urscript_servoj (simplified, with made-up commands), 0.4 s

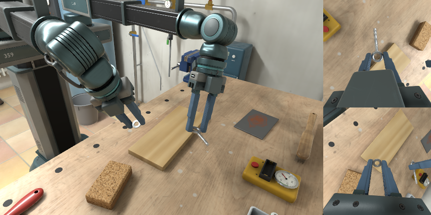R joints 10 162 162 30 -95 39, 765 -173 1009, 0 50 -87, 74 59 34, 22. L joints -11 214 222 19 -83 -26, 886 -73 990, 6 -33 -94, -59 -77 24, 30. Torso joints 727. Camera 1070 -471 1310, -51 68 -52, 79 61 2
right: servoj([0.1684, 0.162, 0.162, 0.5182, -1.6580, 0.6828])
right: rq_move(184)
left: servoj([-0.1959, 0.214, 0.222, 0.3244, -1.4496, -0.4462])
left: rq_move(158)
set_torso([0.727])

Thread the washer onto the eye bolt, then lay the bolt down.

right: servoj([0.2259, 0.197, 0.197, 0.7845, -1.7378, 1.1012])
right: rq_move(255)
left: servoj([-0.1424, 0.209, 0.217, 0.5366, -1.4759, -1.0553])
left: rq_move(255)
